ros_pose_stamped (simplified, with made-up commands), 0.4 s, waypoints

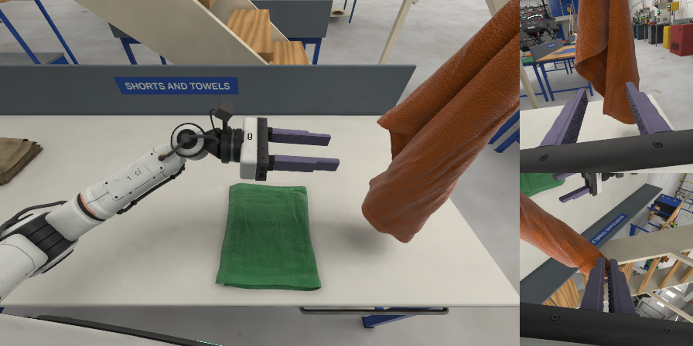R 447 -256 1395, 45 74 -50, 3 54 84, 7. L 466 -72 1079, 15 -98 -9, -99 -15 1, 60. Base. Head 9 49. Camera 147 12 1360, 65 10 -75, 15 -99 0
right_pose: {position: {x: 0.4467, y: -0.2562, z: 1.3953}, orientation: {x: 0.124, y: 0.856, z: 0.462, w: 0.197}}
right_gripper: {position: 0.0067}
left_pose: {position: {x: 0.4657, y: -0.0717, z: 1.0788}, orientation: {x: 0.562, y: -0.479, z: 0.511, w: 0.440}}
left_gripper: {position: 0.0597}
base: {forward: 0.0000, left: 0.0000, turn_left: 0.000}
head: {pan: 0.152, tilt: 0.851}

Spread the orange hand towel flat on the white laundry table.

right_pose: {position: {x: 0.4466, y: -0.2562, z: 1.3955}, orientation: {x: 0.124, y: 0.856, z: 0.462, w: 0.198}}
right_gripper: {position: 0.0068}
base: {forward: -0.0001, left: 0.0000, turn_left: 0.000}
